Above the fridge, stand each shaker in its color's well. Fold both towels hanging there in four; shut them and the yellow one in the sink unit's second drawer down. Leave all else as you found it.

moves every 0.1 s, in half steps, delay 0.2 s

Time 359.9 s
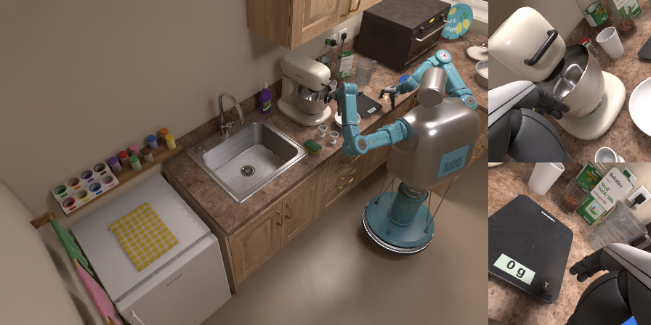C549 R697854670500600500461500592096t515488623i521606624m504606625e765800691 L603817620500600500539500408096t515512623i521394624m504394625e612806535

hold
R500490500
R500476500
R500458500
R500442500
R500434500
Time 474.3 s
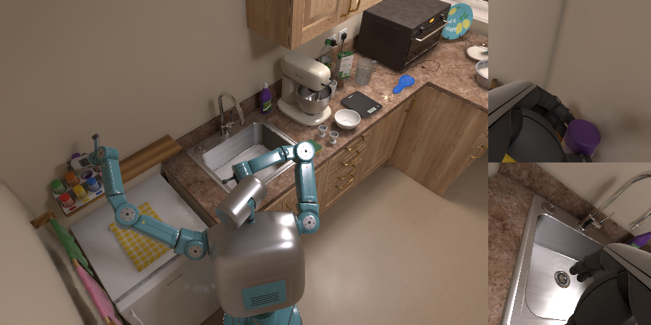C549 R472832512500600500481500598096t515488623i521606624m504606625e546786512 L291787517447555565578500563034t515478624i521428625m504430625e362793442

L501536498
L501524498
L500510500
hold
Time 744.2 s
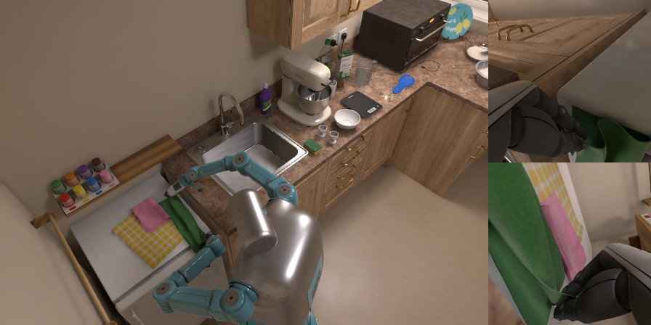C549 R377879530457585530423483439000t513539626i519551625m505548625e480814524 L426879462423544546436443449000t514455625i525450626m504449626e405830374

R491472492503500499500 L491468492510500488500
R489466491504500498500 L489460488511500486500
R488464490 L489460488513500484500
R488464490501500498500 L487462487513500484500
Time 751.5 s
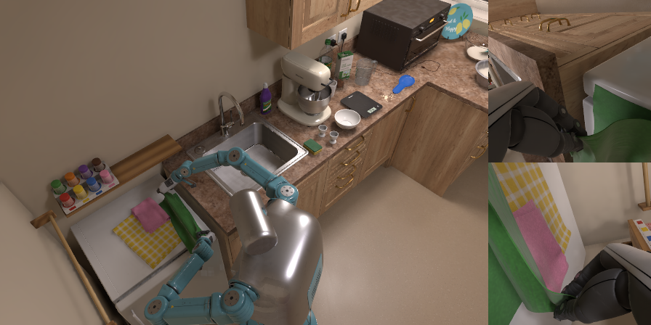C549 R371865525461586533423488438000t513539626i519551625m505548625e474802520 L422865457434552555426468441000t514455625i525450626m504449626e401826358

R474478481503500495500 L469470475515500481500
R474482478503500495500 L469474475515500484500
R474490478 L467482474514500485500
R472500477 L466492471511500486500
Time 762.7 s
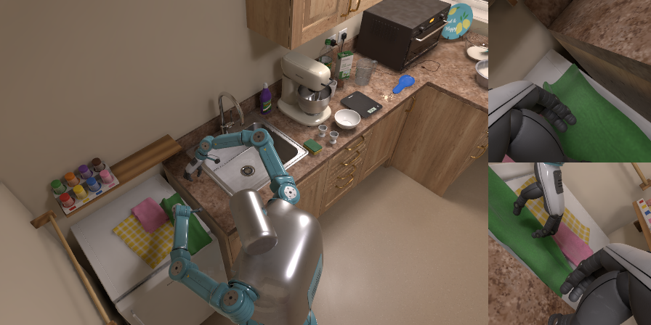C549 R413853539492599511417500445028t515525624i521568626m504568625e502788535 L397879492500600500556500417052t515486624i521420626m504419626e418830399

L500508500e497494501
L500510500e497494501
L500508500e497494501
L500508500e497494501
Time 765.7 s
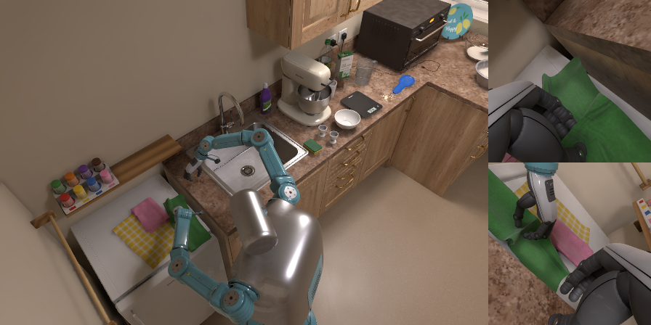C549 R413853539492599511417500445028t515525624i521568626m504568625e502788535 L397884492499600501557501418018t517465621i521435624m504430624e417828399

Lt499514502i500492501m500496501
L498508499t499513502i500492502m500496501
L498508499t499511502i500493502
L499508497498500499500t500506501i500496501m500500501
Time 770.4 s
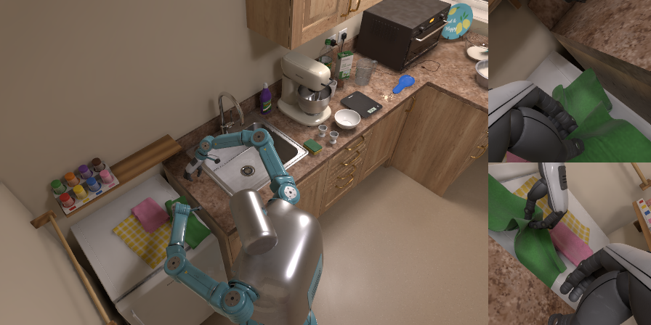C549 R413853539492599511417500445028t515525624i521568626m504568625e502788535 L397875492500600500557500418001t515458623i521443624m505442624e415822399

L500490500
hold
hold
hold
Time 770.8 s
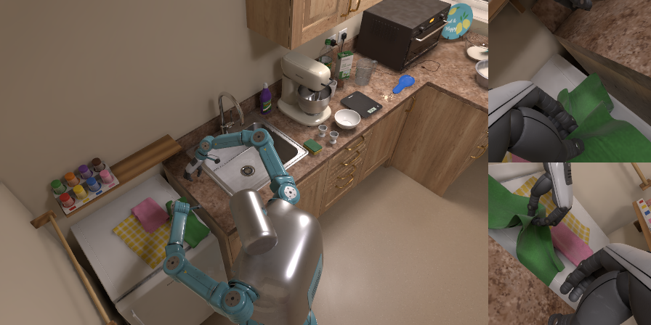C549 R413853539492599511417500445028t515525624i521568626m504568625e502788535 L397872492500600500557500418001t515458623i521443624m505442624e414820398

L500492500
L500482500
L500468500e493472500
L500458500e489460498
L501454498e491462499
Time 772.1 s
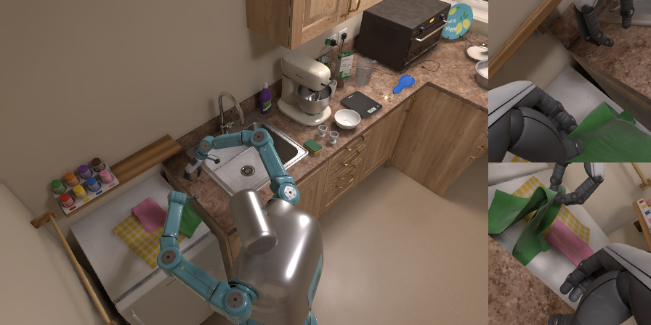C549 R413853539492599511417500445028t515525624i521568626m504568625e502788535 L397851491500600500557500418001t515458623i521443624m505442624e411805398

L500454500
L501454498e503466499
L501454498e504458498
L498458499e504466500
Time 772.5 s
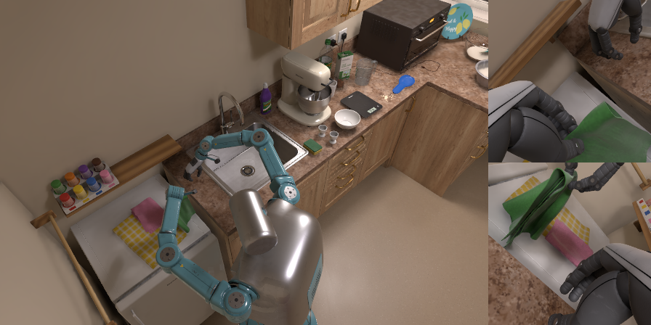C549 R413853539492599511417500445028t515525624i521568626m504568625e502788535 L397841491500600500557500418001t515458623i521443624m505442624e411799398

L500466500e504478500
L500474500
L500482500
L500492500
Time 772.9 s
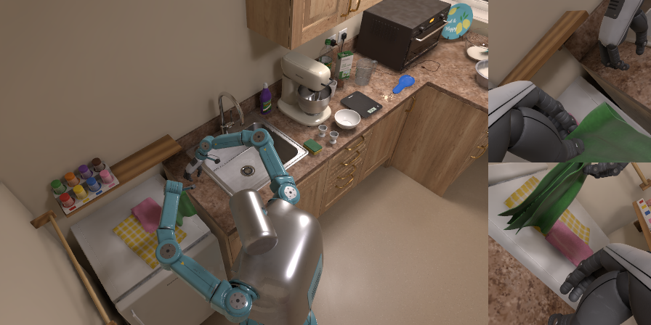C549 R413853539492599511417500445028t515525624i521568626m504568625e502788535 L397832491500600500557500418001t515458623i521443624m505442624e412792398

hold
hold
hold
hold
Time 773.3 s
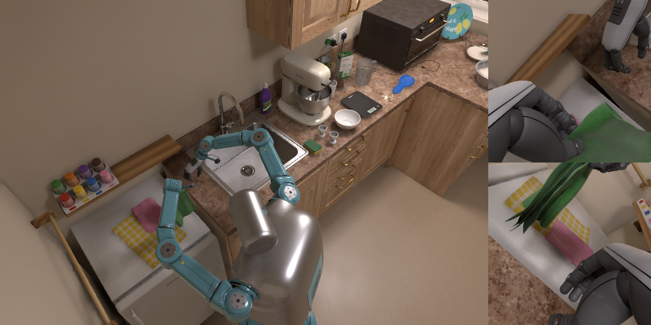C549 R413853539492599511417500445028t515525624i521568626m504568625e502788535 L397830491500600500557500418001t515458623i521443624m505442624e413791398

hold
L500500500
hold
hold
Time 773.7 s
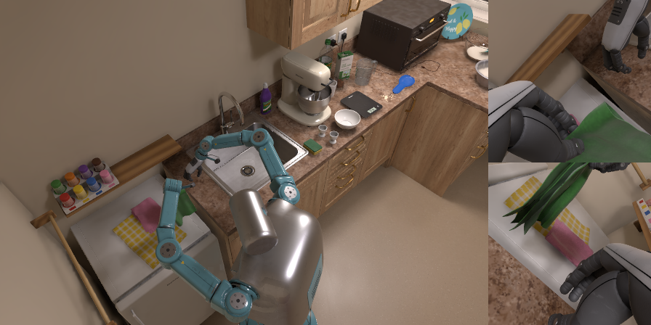C549 R413853539492599511417500445028t515525624i521568626m504568625e502788535 L397830491500600500557500418001t515458623i521443624m505442624e413791398

hold
hold
hold
hold
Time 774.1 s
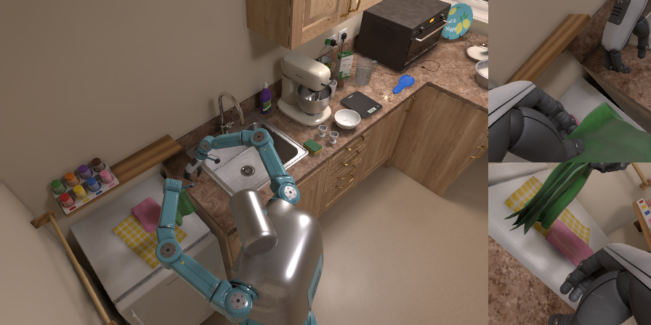C549 R413853539492599511417500445028t515525624i521568626m504568625e502788535 L397830491500600500557500418001t516458623i521443624m505442624e413791398

hold
hold
R501496498497502505500t500499500i500501500m500501500 L499496494500498500500
R502492497492506509500t500498500i500502500m500502500 L496492488502496501500
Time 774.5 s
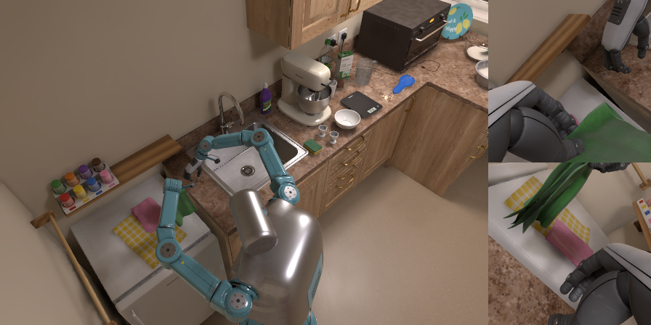C549 R413853539492599511417500445028t515525624i521568626m504568625e502788535 L397830491500600500557500418001t516458623i521443624m505442624e413791398

R503486495487512516500e537520512 L493486481502494501500
R502482494484514521500 L492482476502494501500
R503480492482516524500 L491478473502494501500
R503480492479516525500 L490478472503492502500
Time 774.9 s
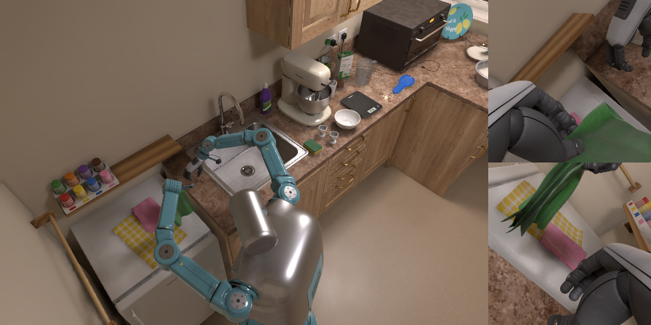C549 R413852538486599507415491449031t515524624i521570626m504570625e507790536 L396828489500600501559501419001t515458623i521443624m505442624e411790396

R503480492479516525500 L490480472503492502500
R503482492482516524500 L490480472502494501500
R503482492482516524500 L491480473502494501500
R504482491482516524500 L492482471502492501500
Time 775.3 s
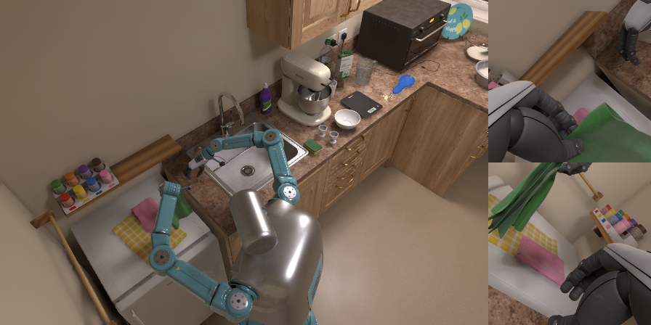C549 R413847536468595496413469462032t515524624i521570626m504570625e517794539 L394824483498600503563503422001t515458623i521443624m505442624e408788390

R502480489484518521500 L493486470501492503500
R500482488488520518500 L495490468502492504500
R499486487494524513500 L496492469503494502500e490486467
R495486485499526509500 L498496470502494501500e492488468
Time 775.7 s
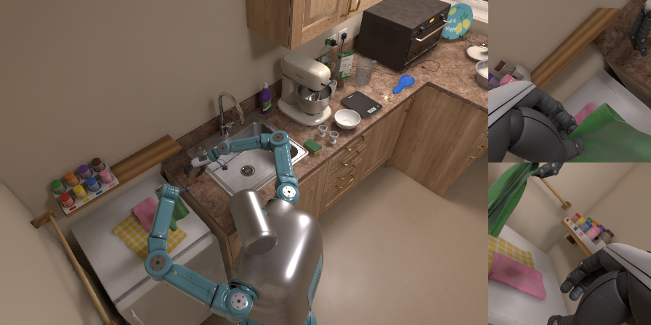C549 R412843534452587490416451478032t515524624i521570626m504570625e525798539 L392820477497600504567505426001t515458623i521443624m505442624e406786384

R495480485499522509500 L500496474501494503500e493494474
R498486492500520507500e500468496 L500500478
R500496496501520503500e499486497 L499498483502496501500
R500496496503518499500e497490498 L499496483502496501500
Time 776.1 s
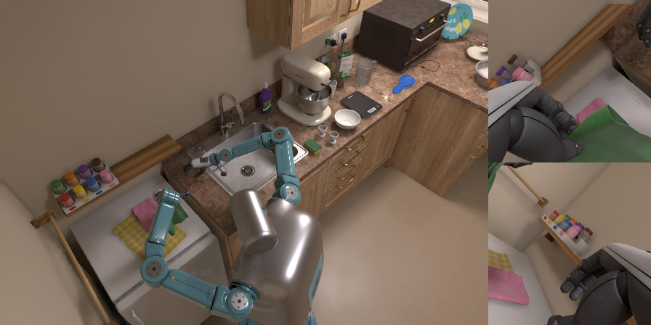C549 R411839531443582497418443494032t515523624i521570626m504570625e526790538 L391819470494600506570508429001t515458623i521443624m505442624e404784378

R499490490501520503500 L499498476502496501500
R497486486500528504500e491496499 L498496470502494501500
R496484483500532507500e486500500 L498496466502492504500
R496484483501534506500e480502501 L499496464502492504500
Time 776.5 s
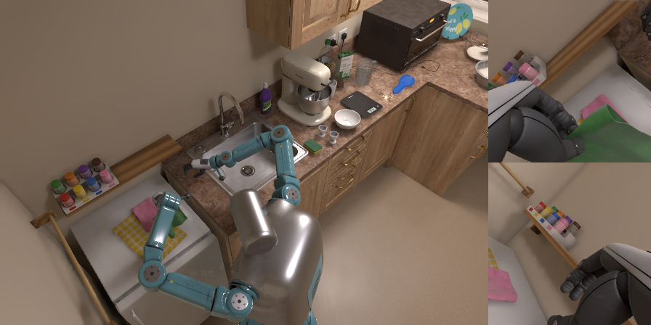C549 R411837530442581506419442505032t515523624i521570626m504570625e526788538 L391818466493600507572510431001t515458622i521443624m505442624e403784374

R498484484501532506500e476504501 L500496467502494501500
R497486486501528506500e469506499 L500496471502494501500
R497490491501522506500e474506500 L500498478
R497494493500516504500e483504501 L498498484501496503500
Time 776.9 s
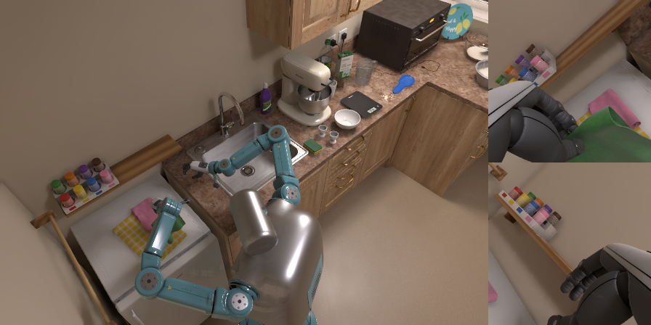C549 R411834527441579520425438524032t515523624i521570626m504570625e522788538 L391817459491599508575512435001t515458622i521443624m505442624e401784367

R499496497501508503500
L499500497
R500498500
hold
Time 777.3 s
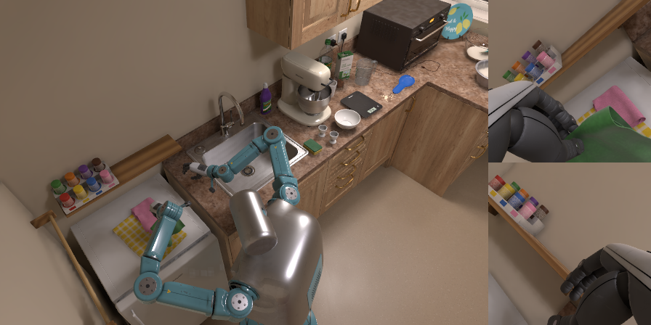C549 R410832526442577527430436533032t515523624i521570626m504570625e517789538 L390817455489599509577514438001t515458622i521443624m505442624e401784364

hold
hold
hold
hold
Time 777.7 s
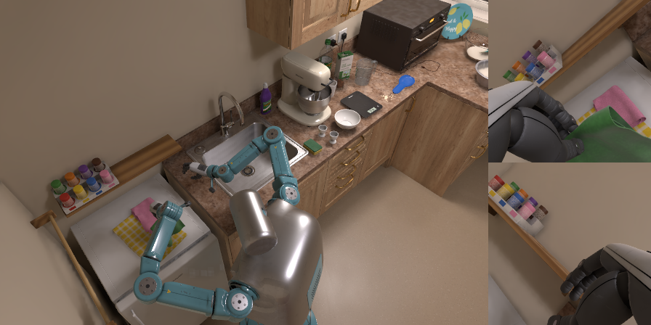C549 R410832526442577527431436532032t515523624i521570626m504570625e517789538 L390817455489599509577514438001t515458622i521443624m505442624e401784364

hold
hold
hold
B499499500
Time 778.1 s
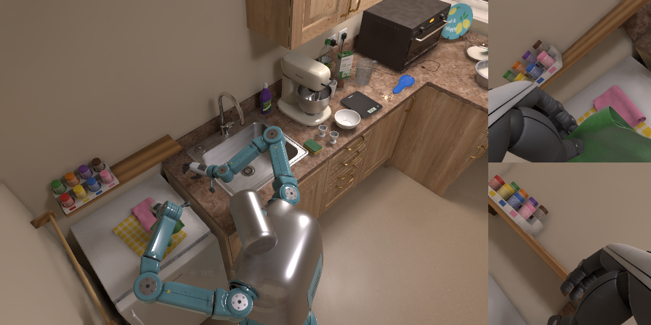C549 R410832526442577527431436532032t515523624i521570626m504570625e517789538 L390817455489599508577514438001t515458622i521443624m505442624e401784364

B496496498
B492492497
B489488495
B485485494
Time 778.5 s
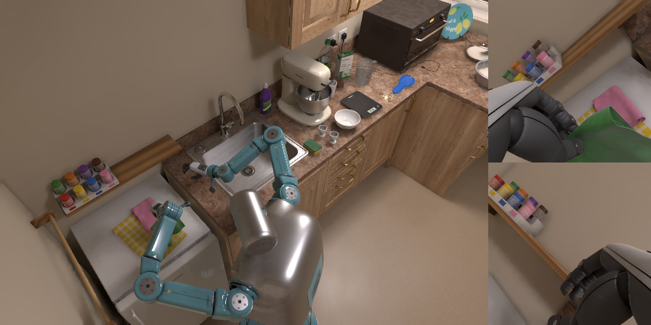C549 R411832526442577528430436532032t515523624i521570626m504570625e518789538 L391817456489599509577514437001t515458622i521443624m505442624e402784365

B481481492
B478478490
B474474489
B471471488
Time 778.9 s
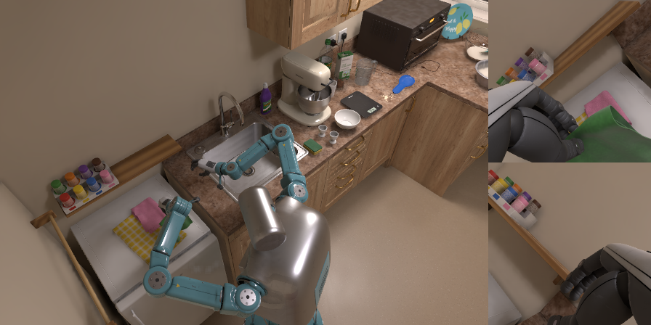C549 R422832531443577529431436534032t515523624i521570626m504570625e530789541 L401817461489599509576514436001t515458622i521443624m505442624e410784370

B468468487
B465465486
B463463484
B460461483
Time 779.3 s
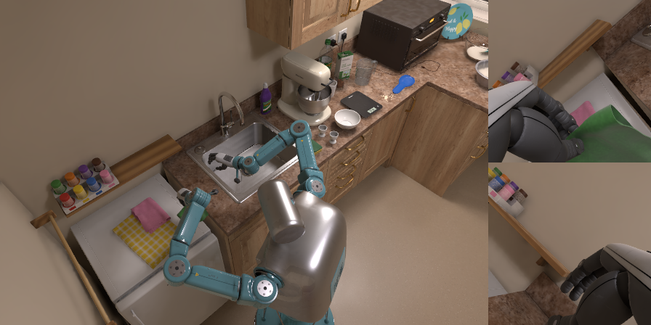C549 R444832541444577531433436536032t515523624i521570626m504570625e552789547 L420817472490599509573514433001t515458622i521443624m505442624e426784380

B458458482
B456456482
B454454481
B452453480
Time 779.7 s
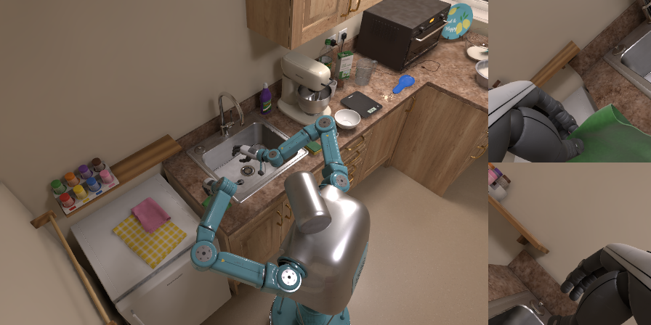C549 R476832553445577534434436540032t515523624i521570626m504570625e583789553 L448817485490599510570514429001t515458622i521443624m505442624e448784393

B451452479
B450451479
B449450479
B449449479
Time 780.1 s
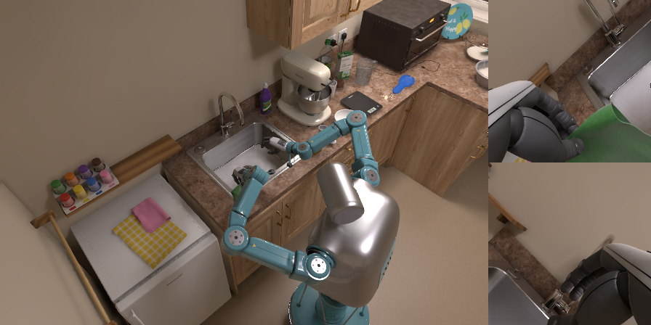C549 R514832565447577537437436544032t515523624i521570626m504570625e621789558 L482817499491599510565514425001t515458622i521443624m505442624e476784407

B449449479
B449450479
B450451479
B450451479
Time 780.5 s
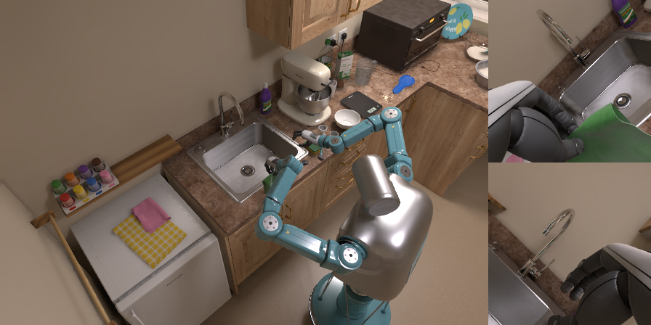C549 R555832575450577540440436548032t515523624i521570626m504570625e662789561 L519817511491599511560514421001t515458622i521443624m505442624e507784420

B451452479
B453453480
B454454481
L498500499 B456456482
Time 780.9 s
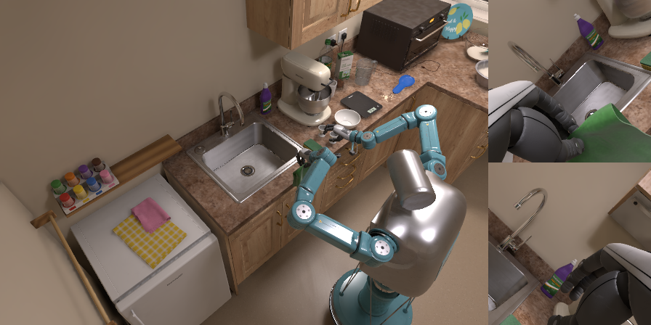C549 R597832582453577544444436552032t515523624i521570626m504570625e702789561 L556817521492599511555514417001t516458622i521443624m505442624e539784431

B458459482
B460461483
L498500499501500498500 B463463485
B466465486
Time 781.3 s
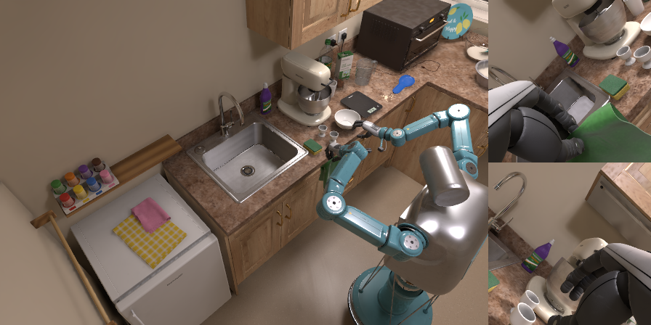C549 R634832586455577546447436555032t515523624i521570626m504570625e738789559 L590817527493599512550514414001t516458622i521443624m505442624e567784438

B469468487
B471472488
B474475489
B478478490
